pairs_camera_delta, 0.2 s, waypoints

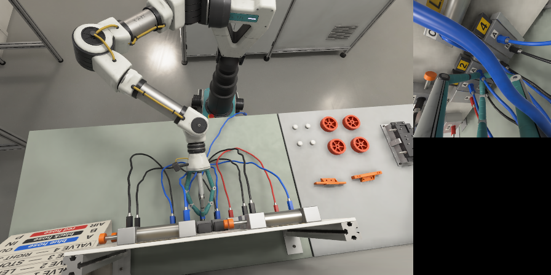R -14 251 747, 9 99 5, -11 -4 99, 7, tips 0 -10 196, 9 6 198, -7 5 198. Base. Camera 904, 6 -37 -93

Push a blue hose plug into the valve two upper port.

position x=+0 y=+9 z=-6 rotation rx=-0.2 ry=+0.0 rz=+0.0 grip=+52 thumb thumb_x=+0 thumb_y=+32 thumb_z=-15 index index_x=-45 index_y=-27 index_z=-29 middle middle_x=+45 middle_y=-27 middle_z=-30 | base forward=+0 left=+0 turn_left=+0.0
